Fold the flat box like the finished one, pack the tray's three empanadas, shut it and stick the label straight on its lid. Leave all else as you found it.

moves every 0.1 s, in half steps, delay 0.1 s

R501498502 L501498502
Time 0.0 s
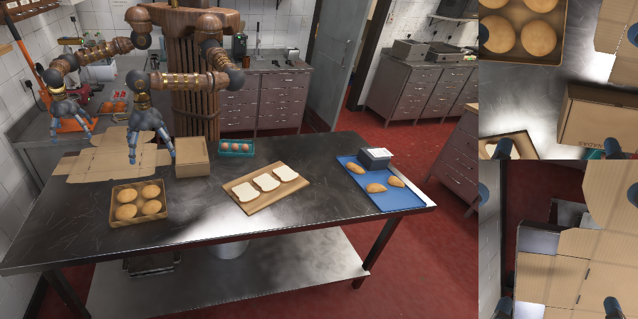C536 R288676549500600500592500461196t500390679i609500679m500609679r391500679e252616647 L413650478500600500408500539195t500610679i610500679m500390679r390500679e499593537

L521484508502502490500
Re503500492 L553462517508504477500e490454496
L572448521510506467500e491410499
L577446524511506465500e487376505
L577444524511506465500e479368511
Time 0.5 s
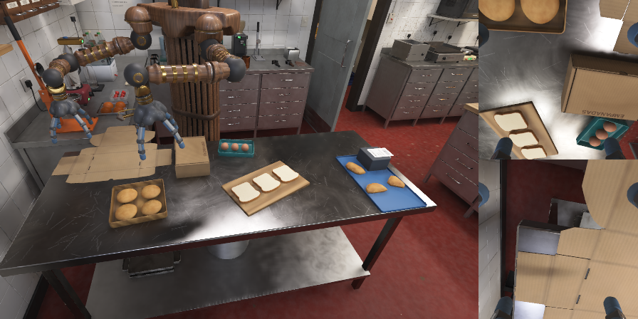C536 R288676549500600500592500461196t500390679i609500679m500609679r391500679e252616647 L426642481518598505411514543195t500610679i610500679m500390679r390500679e500582537

L577444524511506465500e471384514
L577444524513506464500e472418512
L578446521514506466500e475444508
L559462516509504475500e479460507
L525482509503502488500e483482501
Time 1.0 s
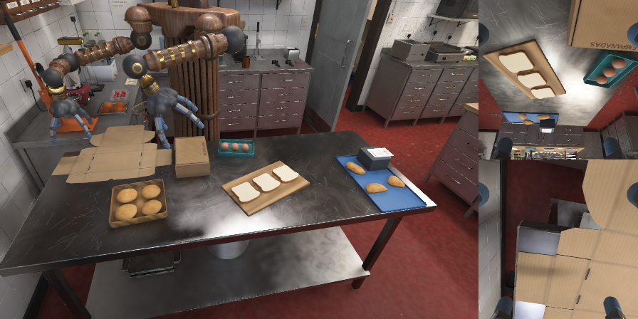C536 R288676549500600500592500461196t500390679i609500679m500609679r391500679e252616647 L448628487548587513422536551195t500610679i610500679m500390679r390500679e497554542

hold
L501498502
hold
hold
L502498504
L502498506
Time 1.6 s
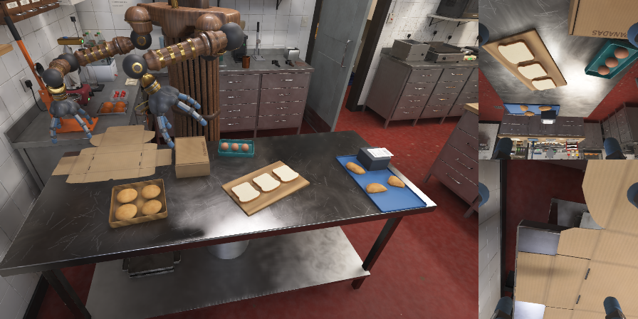C536 R288676549500600500592500461196t500390679i609500679m500609679r391500679e252616647 L450626488551585514423538551195t500610679i610500679m500390679r390500679e496551543

hold
L502498504
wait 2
L501496502
R501490502e502494495 L501488502e490496496
R501474502e502478495 L502474504e490482496
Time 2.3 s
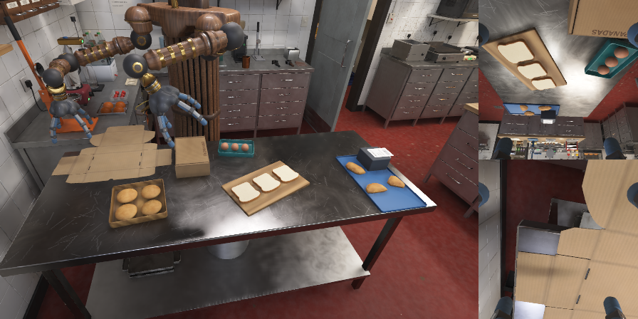C536 R288676549500600500592500461196t500390679i609500679m500609679r391500679e252616647 L450626488551585514423538551195t500610679i610500679m500390679r390500679e496551543

R502460504e502466495 L502460504e491472495
R502450504e503460492 L502450504e491466495
R501454502e503460492 L502454504e489466494
R501460502e504462494 L500460504e489468494
R501460502e504464494 L499462503e489470494
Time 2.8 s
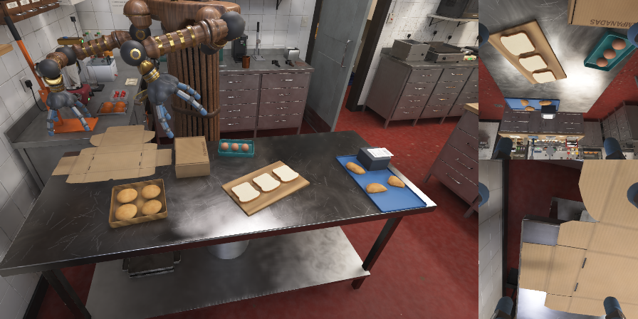C536 R288664549500600500592500461196t500390679i609500679m500609679r391500679e252607647 L450615488551585514423538551195t500610679i610500679m500390679r390500679e496541543

R499464503e504466494 L501464502e489472494
R499466503e504466494 L501466502e491472493
R501460502e504462494 L502460504e491468493
R502458504e504460494 L502458504e491466493
R502464504e504462494 L502464504e491468493
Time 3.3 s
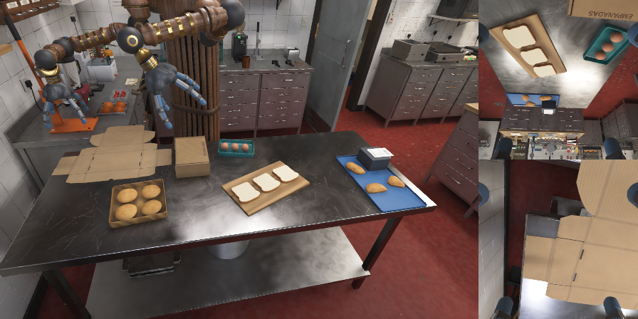C536 R288653549500600500592500461196t500390679i609500679m500609679r391500679e252596647 L450604488551585514423538551195t500610679i610500679m500390679r390500679e496531543

R501476502e504472494 L502476504e488478492
Re504488494
hold
hold
hold
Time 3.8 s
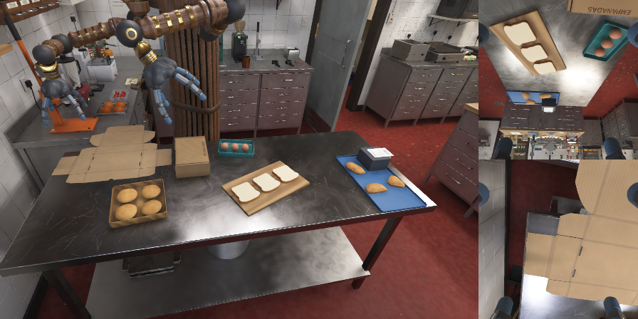C536 R288650549500600500592500461196t500390679i609500679m500609679r391500679e252590647 L450601488551585514423538551195t500610679i610500679m500390679r390500679e496525543

hold
B501500500
B505502502
B513505505
B521509508
L501504493 B527511511
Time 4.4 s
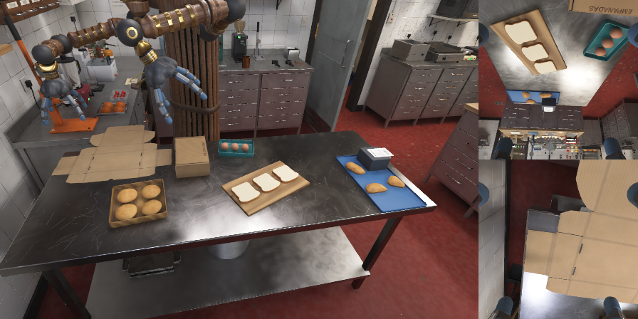C536 R289649546500600500592500462196t500390679i609500679m500609679r391500679e252590643 L451599487551585514423539551195t500610679i610500679m500390679r390500679e497525541

B532513513
B535515514
B536515515
B535515514
B533513513
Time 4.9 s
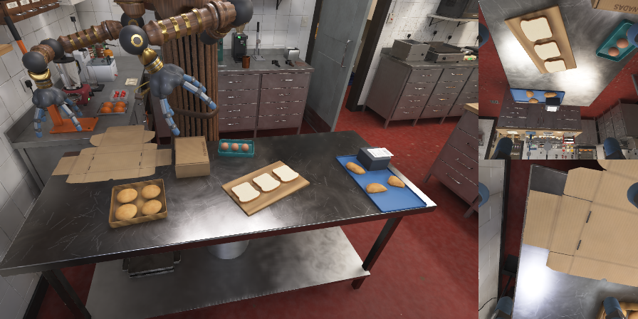C536 R296650519500600500594500466196t500390679i609500679m500609679r391500679e255590615 L461601468550585517420538547195t500610679i610500679m500390679r390500679e504525526

B528512512
B522509510
B515506506
B508503503
hold
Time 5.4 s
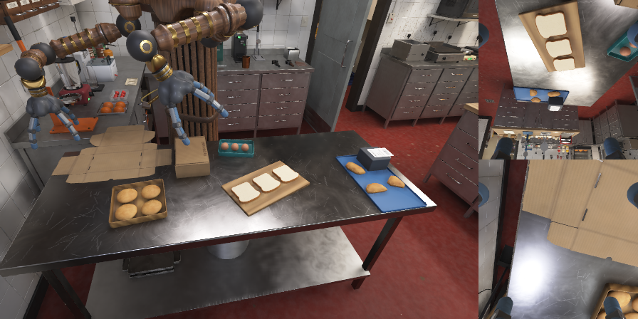C536 R303650499500600501595500470196t500390679i609500679m500609679r391500679e258590594 L470601454549585519418538544195t500610679i610500679m500390679r390500679e511524514

hold
hold
hold
hold
hold
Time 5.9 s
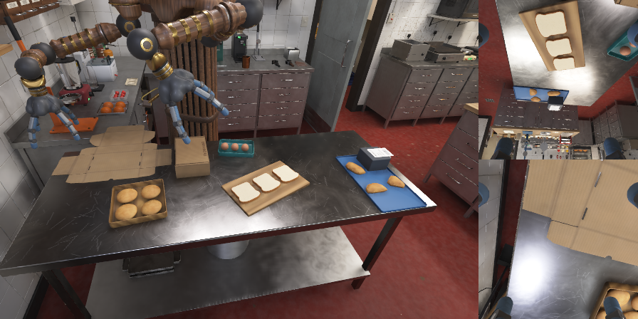C536 R303649500500600500595500470196t500390679i609500679m500609679r391500679e258590593 L470600455550585518418538543195t500610679i610500679m500390679r390500679e511524514

hold
hold
hold
hold
Lt500502499i502500499m500498499r498500499
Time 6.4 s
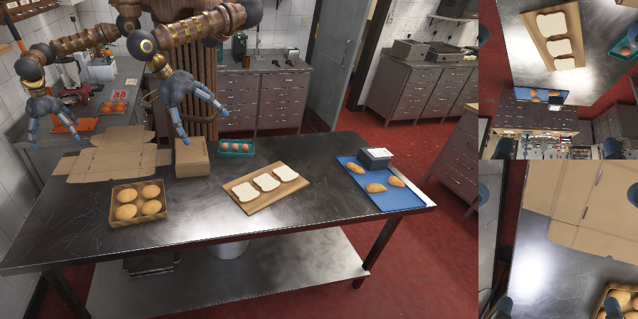C536 R304650499500600500596500470196t500390679i609500679m500609679r391500679e258590593 L470600455550585519418538543195t500610679i610500679m500390679r390500679e511524514

Lt500510494i510500495m500490495r490500495
Lt500519488i520500489m500480489r480500489
Lt500523483i524500485m500476485r476500485
Lt500517486i520500487m500480487r480500487
Lt500510491
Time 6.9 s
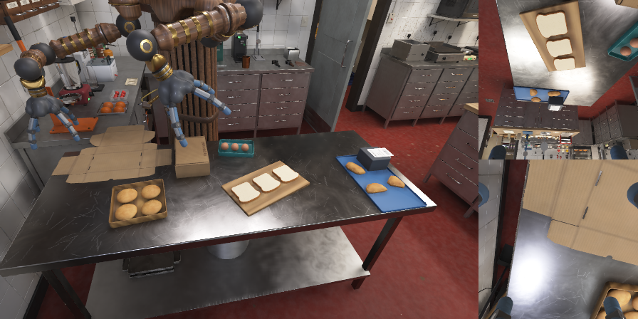C536 R303650499500600500595500470196t500390679i609500679m500609679r391500679e258590593 L470600454550585519418538543195t500628668i627500670m500373670r373500670e511525514

Lt500503496
Lt500501499
hold
R507502506498510501500 L490508502501504502500
R516506513497524503500 L477524501501508506500
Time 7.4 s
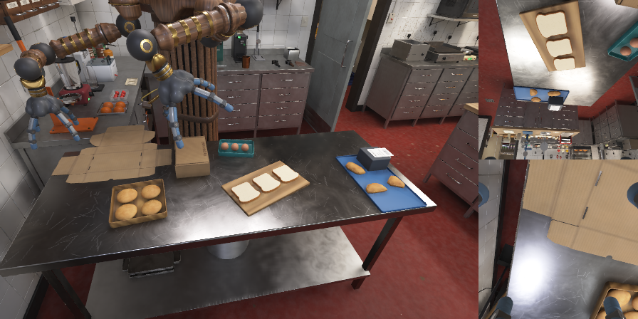C536 R303650499500600500595500470196t500390679i609500679m500609679r391500679e258590593 L470600455550585519418538543195t500637659i638500662m500362662r362500662e511524514

R520510517495532504500 L467534499499512509500
R520510517495536504500 L465536500499514509500
R520510517495536504500 L463536500501514508500
R520510517496534506500 L463534500501512508500
R522510517496534506500e508512494 L462534499499512509500e481524486
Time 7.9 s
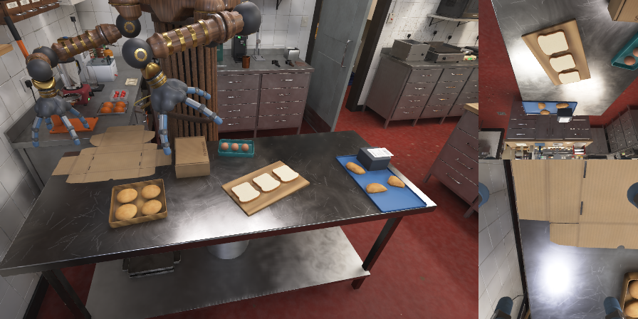C536 R308652502496600497582502443196t500390679i609500679m500609679r391500679e259595594 L461609454546588514421532553195t500637659i638500662m500362662r362500662e509531511

R522510517495534504500e506502493 L464534498499514509500e482522488
R520510517495534504500e500482489 L465536500500514511500e486526487
R522510517495534504500e502486488 L466536502500512511500
R522510517495534504500e507506491 L465534500499512509500
R522510515495536504500e510508487 L465536500499514509500
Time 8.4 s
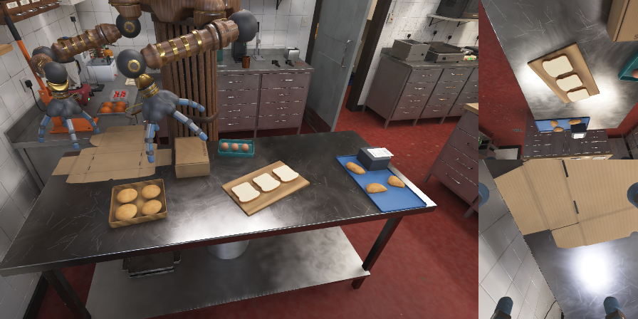C536 R314656506489599495558502419196t500390679i609500679m500609679r391500679e259595594 L451620452539591510426525562195t500637659i638500662m500362662r362500662e506536508

R522510515495536504500e507484480 L465536500500514511500
R522510517495534504500e507484480 L465534500500512511500
R522508517495534504500e510500483 L465534500499512509500
R522510517495534504500e510490478 L464534498499514509500
R520510517497534503500e509482476 L465534500499512509500
